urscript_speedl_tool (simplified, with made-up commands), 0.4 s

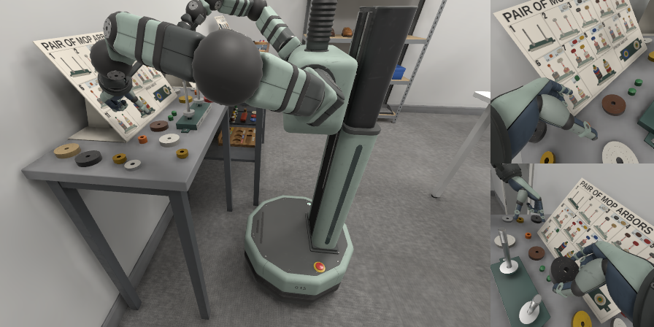R -238 169 819, 11 92 -37, -95 -1 -31, 35, tips 12 6 105, 12 69 106, 5 38 54, -9 35 48. L -310 229 588, 18 87 46, 94 -1 -35, 55, tips 13 8 104, 13 -82 106, 5 -37 62, -8 -34 56. Base. Camera 1150, 0 57 82, 100 0 0

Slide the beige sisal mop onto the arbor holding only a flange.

right: speedl(in_tool([0.209, -0.023, -0.027, -0.12, 0.02, 0.28]), a=5)
right: rq_move(193)
right: set_thumb([0.000, 0.000, 0.000])
right: set_index([0.000, 0.000, 0.000])
right: set_middle([0.000, 0.000, 0.000])
right: set_ring([0.000, 0.000, 0.000])
left: speedl(in_tool([-0.157, -0.140, -0.118, 0.31, 0.01, -0.54]), a=5)
left: rq_move(79)
left: set_thumb([0.000, 0.000, 0.000])
left: set_index([0.000, 0.000, 0.000])
left: set_middle([0.000, 0.000, 0.000])
left: set_ring([0.000, 0.000, 0.000])
set_base([0.000, 0.000, 0.000])
